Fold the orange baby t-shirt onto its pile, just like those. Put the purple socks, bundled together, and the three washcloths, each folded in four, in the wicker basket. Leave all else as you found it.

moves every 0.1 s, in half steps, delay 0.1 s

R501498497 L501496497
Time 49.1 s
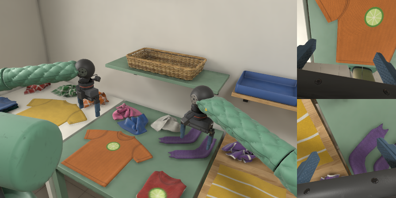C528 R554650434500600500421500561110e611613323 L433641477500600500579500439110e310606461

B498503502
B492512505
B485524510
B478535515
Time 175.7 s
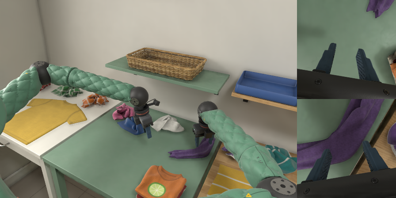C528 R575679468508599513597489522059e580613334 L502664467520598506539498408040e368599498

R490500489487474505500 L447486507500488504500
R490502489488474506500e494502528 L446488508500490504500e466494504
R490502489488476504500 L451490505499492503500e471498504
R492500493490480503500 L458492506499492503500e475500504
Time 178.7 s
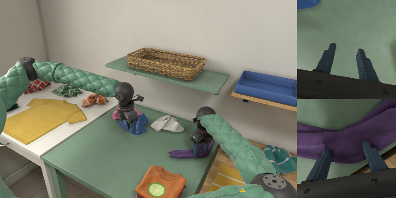C528 R571690465500600500586500551059e579616339 L485661469514599507550499413040e355596500

R497504499
hold
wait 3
R497504499500500500490
hold
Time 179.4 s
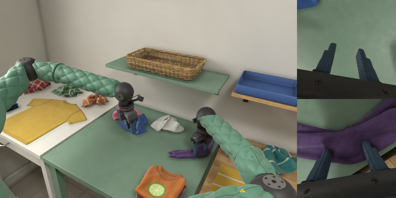C528 R571690465500600500586500551059e579616339 L485661469514599507550499413040e355596500

hold
R497504499500500500497
hold
R497502499
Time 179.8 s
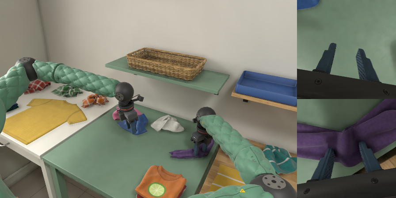C528 R571690465500600500586500551047e579616339 L485661469514599507550499413040e355596500

R497502499500500500490
hold
R497504499500500500497
hold
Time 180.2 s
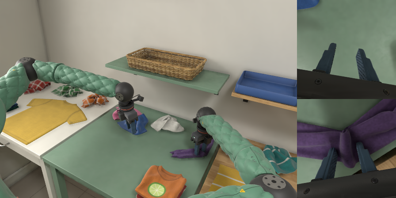C528 R571690465500600500586500551035e579616339 L485661469514599507550499413040e355596500

R498502496500500500490
R499504498
R497504499500500500497
hold
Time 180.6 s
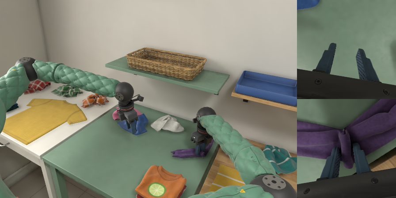C528 R571690465500600500586500551023e579617339 L485661469514599507550499413040e355596500

R496504497500500500490
hold
hold
hold
R499504498500500500493
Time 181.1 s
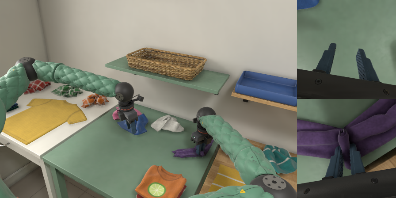C528 R571690465500600500586500551014e579617339 L485661469514599507550499413040e355596500

R499504498500500500493
hold
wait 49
R494500496 L488498504500498500500
R490496494501500497500 L480496508
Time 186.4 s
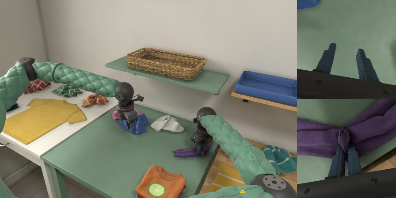C528 R571690465500600500586500551007e579617339 L484661470514599507550499413040e355596500

R485490492503502496500 L471496513500496500500
R481484489503502496500 L462496517500494500500
R478476487504502495500 L455496521500492500500
R474472489505504497500 L447496525500492500500e456506502
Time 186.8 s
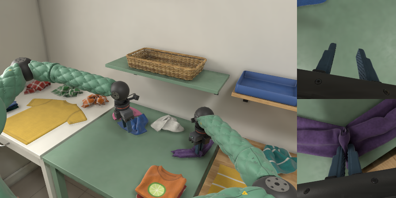C528 R568688463502600502586497551007e580616337 L478661473514599508553499415040e350597500

R471468488504506498500 L445496524500492500500e455504500
R469468489502506499500 L446496526500492500500
R468466490500508500500 L446498526501490502500
R469464491498512501500 L445500524501490502500
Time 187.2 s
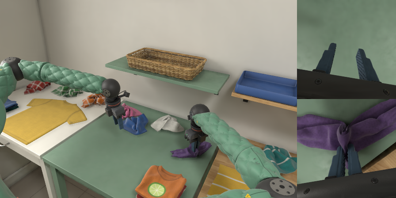C528 R563682461503600505588495547007e580614334 L467661478513599509558499419040e338597500

R466458490498516501500 L445498524498490501500
R464456491501518502500 L445498524498490501500e452508498
R462458492501520502500 L444498522501490502500e455504496
R462458492498522501500 L446498521501490502500e455508496
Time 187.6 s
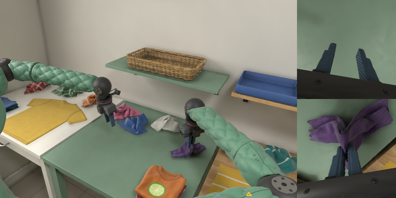C528 R556674459503600504593496536007e580611333 L456661484512599509564499423040e326598500

R461460493498524501500 L447498523500488500500e457512495
R461464495498526501500 L449498524500488500500e457512495
R464468496498526501500 L453498522501490502500e466510495
R463468494499526503500 L455498521499488503500e466510495
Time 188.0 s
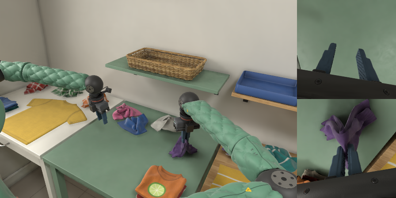C528 R548666458503600502598497518007e579607334 L445661489511599510570500429040e315599498

R463472494501526502500 L457498517498488501500e468510494
R466474495500526500500 L457498517500488500500
R465474498498528501500e493486522 L459498516500490500500
R465472498499530503500e491480522 L460496518500488500500
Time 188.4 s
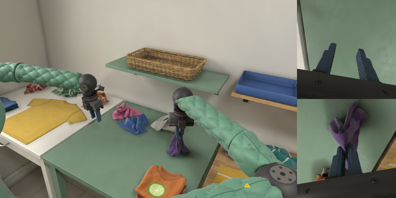C528 R540660457502600502600498496007e578603336 L435661493509599511577500436040e304600495

R465474498499532503500e491482522 L463496519500488500500
R467478497498532501500e492490524 L463496516500488500500
R465480498498534501500 L465498516500488500500
R465482498498534501500 L467498515500488500500
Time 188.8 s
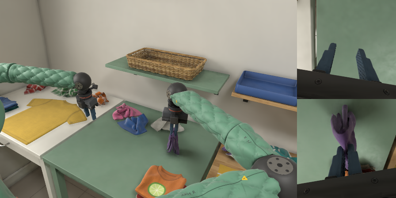C528 R533656457501600500596499472007e576599338 L427661498508599511582500443040e296601493

R470484498498532501500 L472498515500490500500
R474486498500528500500 L477496512500490500500
R479490499500522500500 L483496506500492500500
R487492500500516500500 L488496504
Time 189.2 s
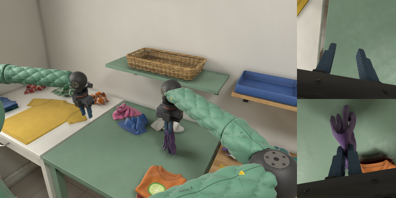C528 R527654457501600500588499453007e575597340 L422661500508599512586499449040e292603491

R493494499 L494498501500498500500
hold
hold
hold
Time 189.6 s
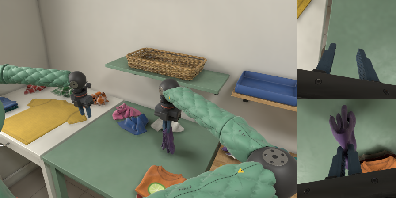C528 R526653457501600500587499450007e575596341 L421661501508599512586499450040e291603491

R501498497500502500500
hold
L501496497
hold
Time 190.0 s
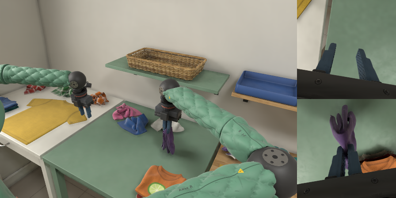C528 R526653457501600499586499449007e575596341 L421661501508599512586499450040e291603491

hold
hold
R495502498
R491508500498500496500
R485514501497502495500
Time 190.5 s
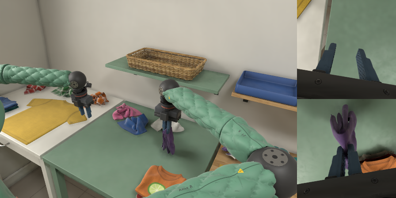C528 R526654457501600499586499449007e575597341 L422661501508599512586499450040e291603491

R481520503496504493500 L499498498
R475526504495504491500
R471528506495504489500e483494549
R469528505494504488500
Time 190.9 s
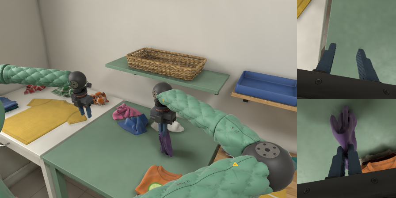C528 R521660459508600495584491447007e573595348 L422661501507599512586499450040e291603491

R469524505495506489500
R469524505495506489500
R470524507496506488500
R470524507496506488500
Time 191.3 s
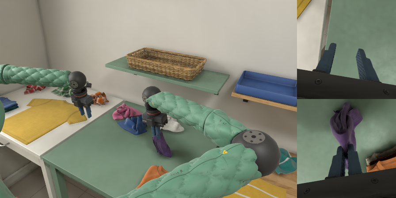C528 R515665460515598491581482445007e570594355 L421661501508599512586499450040e291603491

R467522506495506489500
R467522506495506489500
R467524506496506488500
R467524506496506488500
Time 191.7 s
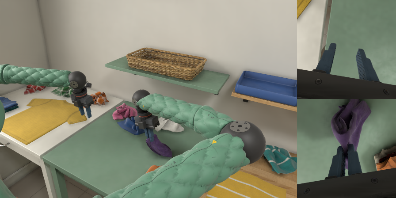C528 R507672462524596486576473442007e564594367 L421661501508599512586499450040e291603491

R467522506495506489500
R467520506495506491500
R467522506495506491500e469504554
R467522506493508490500
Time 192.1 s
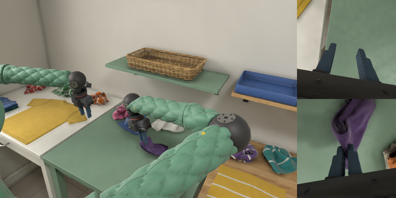C528 R500677464530594481572465439007e559593378 L421661501508599512586499450040e291603491

R467520506491508491500
R464520505489508492500
R467520506490508494500
R469520505490508494500
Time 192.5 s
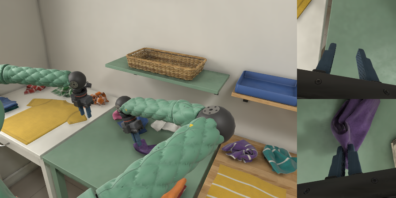C528 R493681466534590474566457438007e553594386 L421661501508599512586499450040e291603491

R472516503491508496500
R480510501494506496500
R487506500496504497500
R493502499
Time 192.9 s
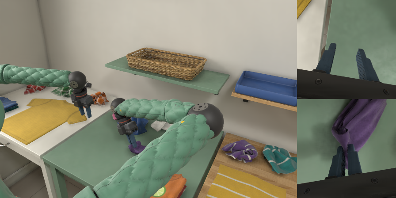C528 R488685467536587466561451438007e547596394 L421661501508599512586499450040e291603491

R496498497499500498500
R501498497
hold
hold
hold
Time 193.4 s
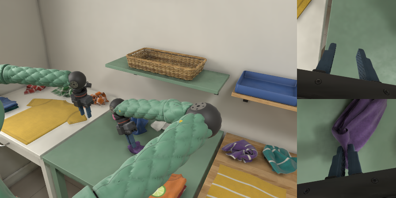C528 R487685467536587466561450438007e546596395 L421661501508599512586499450040e291603491

hold
R503498496
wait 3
R501496497
R501496497500500500521
hold
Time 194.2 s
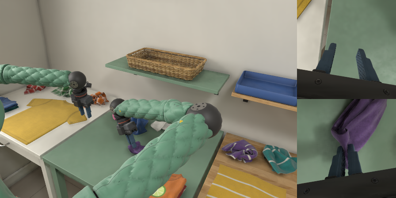C528 R488685467536587466561450438015e547596395 L421661501508599512586499450040e291603491

hold
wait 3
R493492499
R485484501501500502505
R478474505504500503500
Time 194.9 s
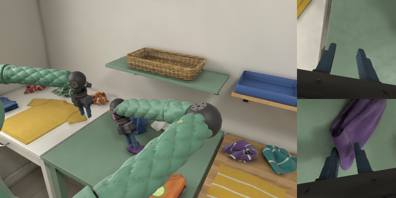C528 R487685467536587466561450438028e546596396 L421661501508599512586499450040e291603491

R478468505505500504512
R487462502508500507500
R503458496510502511511
R520456492515504517500
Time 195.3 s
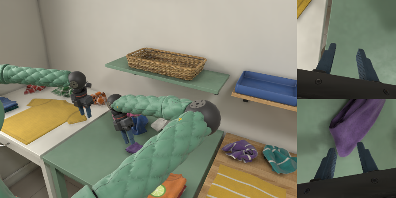C528 R483678468533590470563456436049e548593393 L421661501508599512586499450040e291603491

R532458488520504521510e550500436
R540466486523504522500
R543476487523504522507
R542492490520506521500
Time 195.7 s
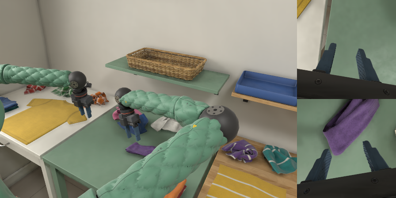C528 R489671466520596481566472430061e556592381 L422661501508599512586499450040e291602491

R540506491519506520505
R539514493517506516500
R537516493514506515500
R526516494510504511500
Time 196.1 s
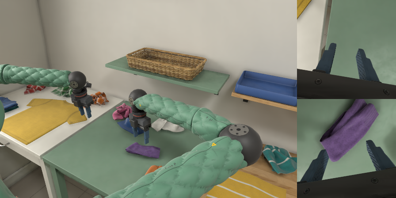C528 R498672465504600495565493424073e568600363 L421661501508599512586499450040e291603491

R520514494508502507500
hold
R503498496501500502503
R501496497500500500500
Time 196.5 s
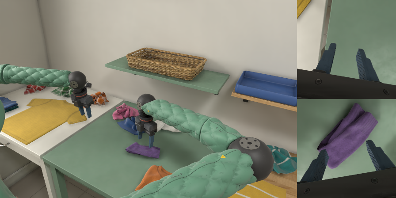C528 R502675464500600500564500423073e571603359 L422661501508599512586499450040e291603491

R501498497
hold
hold
hold
R501500497500496500500
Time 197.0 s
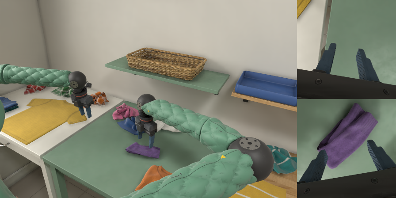C528 R502675464500600500564500423076e571603359 L422661501508599512586499450040e291603491

R501502497500492500500
R501508497500486500500
R500510500500480500500
R500514500500476500500e498510510
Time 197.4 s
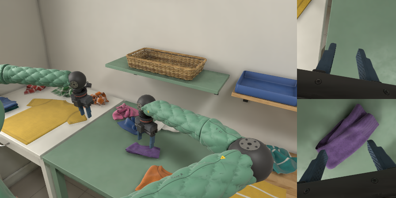C528 R502677464500600499571500430076e571604360 L421661501508599512586499450040e291603491

R501516497502474499503
R501516497502472499500
R501518497501472502500
R499516498501472502500
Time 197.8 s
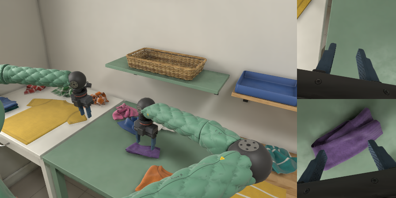C528 R502680464500600500583500444079e571605360 L421661501508599512586499450040e291603491

R501516497500474500500
R501514497500474500500
R502512499500478500500
R500508500502484499500
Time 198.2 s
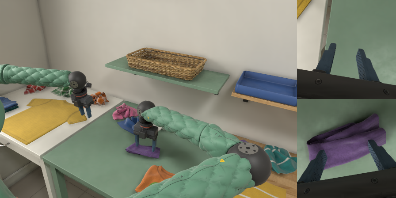C528 R502684464500600500593500462079e571609360 L421661501508599512586499450040e291603491

R499504498502490499500
R501502497500494500500
hold
hold
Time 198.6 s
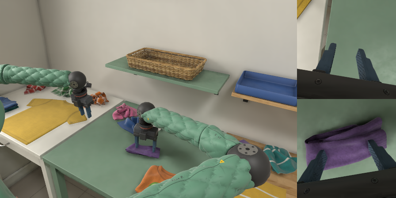C528 R502685465500600500594500467079e571610360 L421661501508599512586499450040e291603491

hold
R499498498
R499502498
R501504497
R501504497
R501504497
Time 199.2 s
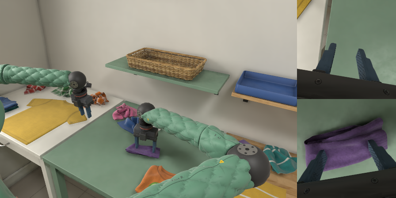C528 R502687465500600500594500467079e571610361 L421661501508599512586499450040e291603491

R498506496
R501506497
R501506497
R501506497
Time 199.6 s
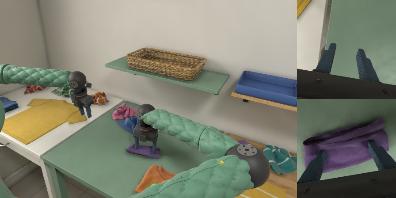C528 R502688465500600500594500467079e571611361 L421661501508599512586499450040e291603491

R499506498
R499504498
hold
R501504497
hold
R501504497
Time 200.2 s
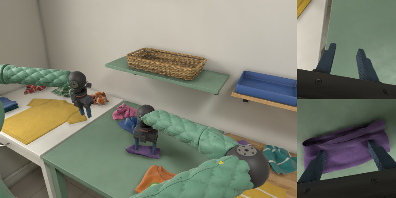C528 R502689465500600500594500467079e571611361 L421661501508599512586499450040e291603491

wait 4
R501504497500500500490
R501504497500500500490
R501506497500500500490
R501504497500500500494
hold
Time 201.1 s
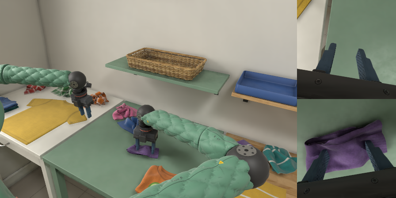C528 R502689465500600500594500467065e571611361 L421661501508599512586499450040e291603491

hold
R501506497501500502490
R501504497501500502490
R500504496500500500492
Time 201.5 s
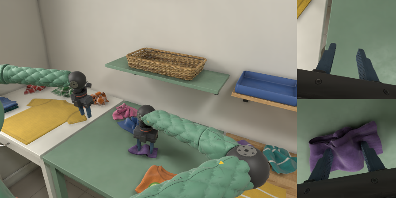C528 R502689465500600500594500467054e571612361 L421661501508599512586499450040e291603491

hold
hold
hold
R501504497500500500490
